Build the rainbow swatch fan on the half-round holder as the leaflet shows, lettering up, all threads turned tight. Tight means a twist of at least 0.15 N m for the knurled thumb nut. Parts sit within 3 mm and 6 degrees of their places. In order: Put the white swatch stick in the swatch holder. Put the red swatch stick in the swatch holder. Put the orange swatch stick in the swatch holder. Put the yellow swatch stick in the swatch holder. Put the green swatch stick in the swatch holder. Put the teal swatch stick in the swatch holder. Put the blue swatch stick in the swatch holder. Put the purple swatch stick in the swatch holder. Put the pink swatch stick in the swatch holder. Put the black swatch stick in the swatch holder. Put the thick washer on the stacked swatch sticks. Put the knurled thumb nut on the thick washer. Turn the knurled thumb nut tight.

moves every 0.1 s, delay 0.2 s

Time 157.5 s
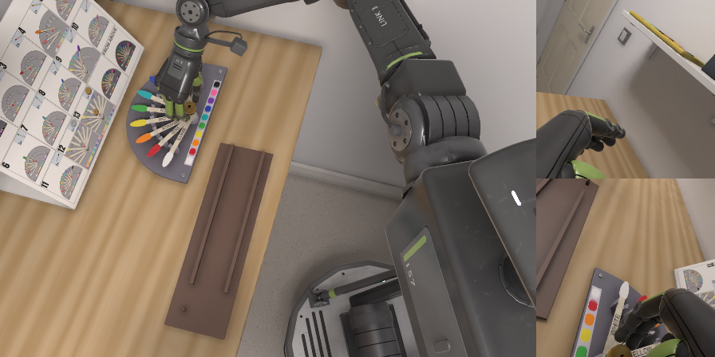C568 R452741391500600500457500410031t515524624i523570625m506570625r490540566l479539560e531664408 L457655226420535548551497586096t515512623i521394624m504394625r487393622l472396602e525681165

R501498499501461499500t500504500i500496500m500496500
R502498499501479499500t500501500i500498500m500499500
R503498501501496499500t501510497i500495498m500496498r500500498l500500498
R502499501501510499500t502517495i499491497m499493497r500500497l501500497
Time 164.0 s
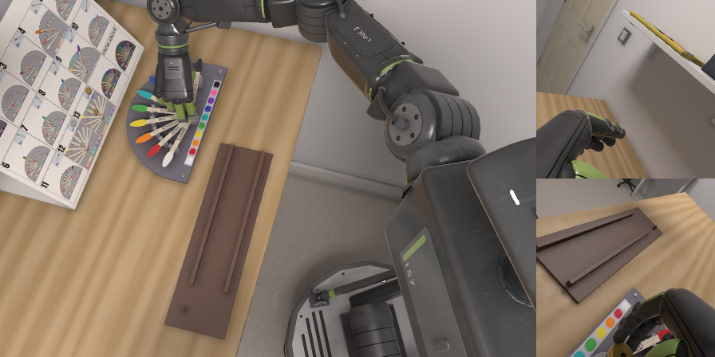C568 R452741391499600499509499400025t515527624i524567625m506566625r490540566l478539559e517678399 L457655226420535548551497586096t515512623i521394624m504394625r487393622l472396602e525681165

R502499500501515499500t500499500i499499500m500499500e511493508
R502499500501534500500t501506499i499495499m500496499r500500499l501500499
R502499499501548500500t502513497i499491498m499493498r500500497l501500497
R502498499500553501500t502520494i499489497m499490496
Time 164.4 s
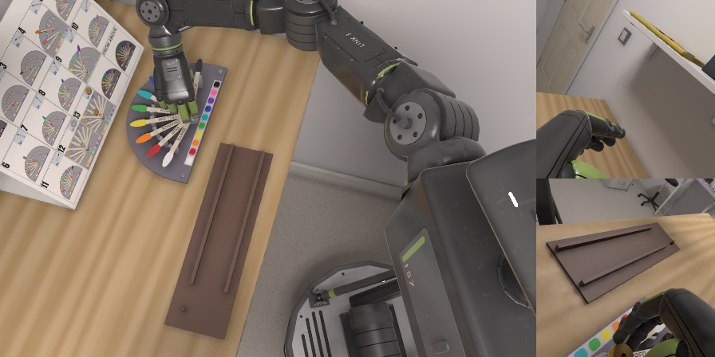C568 R452741391500600500513500401024t515529624i524567625m507567625r490540566l478539559e516678399 L457655226420535548551497586096t515512623i521394624m504394625r487393622l472396602e525681165

R501498499500553501500t502518494r500500497
R501498498500548501500t503518494i498489497m500489496r500500497l500500498
R500498499501544501500l500500498
R500498499501537501500r500500497l500501498
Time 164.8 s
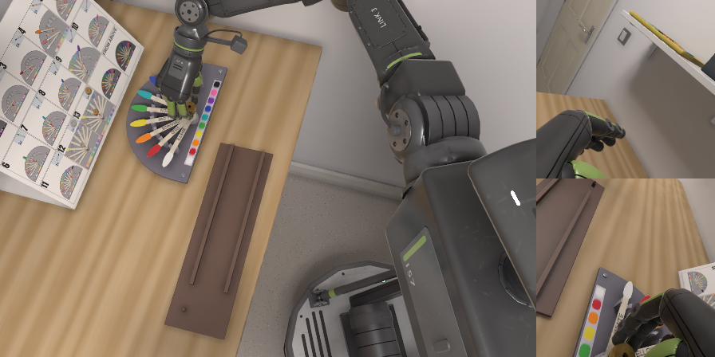C568 R453741391501600500443501418019t514531624i524564625m506566625r490540563l479539556e531663408 L457655226420535549551497586096t515512623i521394624m504394625r487393622l472396602e525681165

R501498499500526501500m500491497r500501497l501501498
R501498500500517501500
R501498500500514500500t502516495i499491498r500501498l500501498e491482496
R501497502501515500500m500492497r500501498
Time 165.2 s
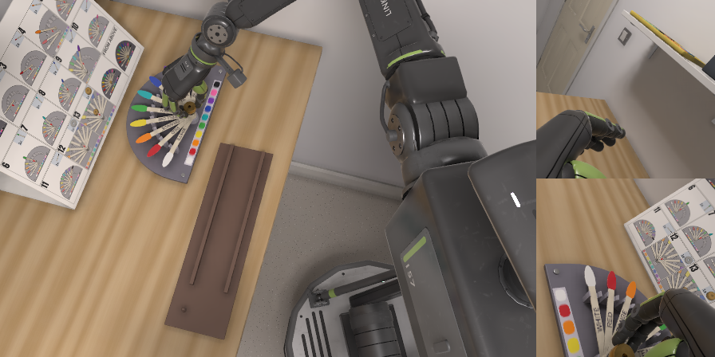C568 R452741390500600500409500459019t515531624i524564625m506565625r490540559l479540554e534648409 L457655226420535548551497586096t515512623i521394624m504394625r487393622l472396602e525681165

R501497501500514500500t501515495l500501498
R501498499500513500500t500513496m499493497l500501499
R500498498500514500500t501512496i498492497r499501499e447462463
R500498498500519500500t501511497m499494498
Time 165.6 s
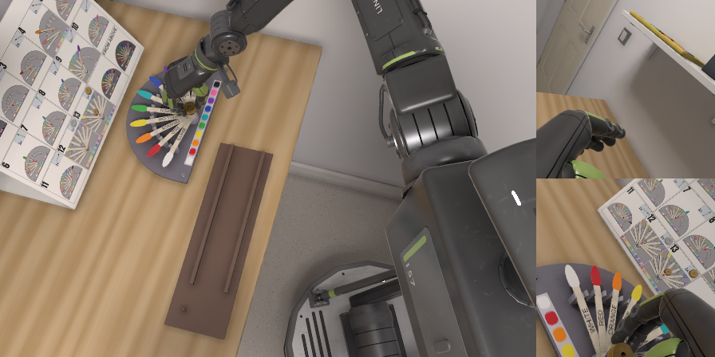C568 R452741391500600500402500479019t515531624i525564626m507565625r490541557l479541552e526637405 L457655226420535548551497586096t515512623i521394624m504394625r487393622l472396602e525681165

R501498499500528500500i498494498r499501499
R501498500501533500500t503513496r500501499
R501498500502530500500t502508498i499496499m500497499r500501500
R501499500501521500500t500501500i500499500m500499500r500499500
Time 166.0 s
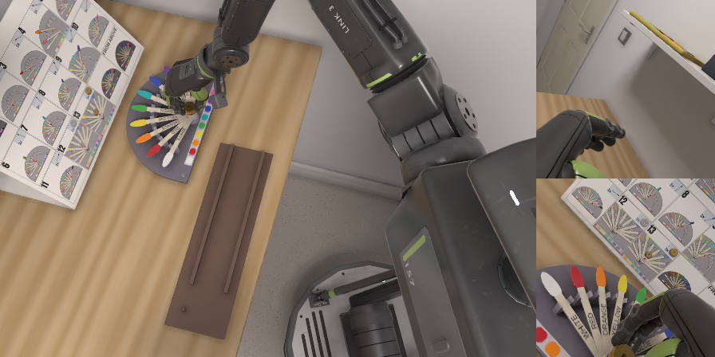C568 R452741390500600499400500509019t514530624i524563625m506565625r490542556l478542551e503623386 L457655226420535548551497586096t515512623i521394624m504394625r487393622l472396602e525681165

Rt500498500i501502500m500502500r500499500
R501498500500497500500t500496500i500504500m500504500
R502499500500486500500i500504500m500504500
R502499500500475500500
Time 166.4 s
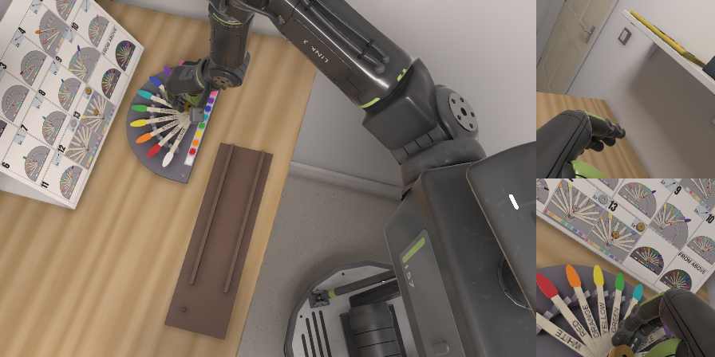C568 R452741390500600500408500539022t513528624i524564625m506565625r490542556l478542551e492621372 L457655226420535548551497586096t515512623i521394624m504394625r487393622l472396602e525681165

R501498500500469500500t501498500i500502500m500501500r500499502l501498502
R501498500499469500500i500502500r500499506l500499503
R502498500499477500500r500500505l501498505
R502498503501485501500m501501500r500500503l500499504
